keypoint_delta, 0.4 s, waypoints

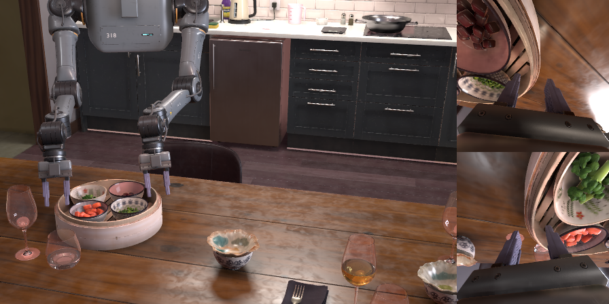R -513 784 1586, 8 91 -42, 97 2 23, 48. L -216 784 1658, 12 91 -40, 97 -3 23, 48. Base. Camera 1637, 0 36 93, 100 0 0

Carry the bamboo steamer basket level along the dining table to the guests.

R500538500500501500500501500 L500539501500499498500498498 B500500500
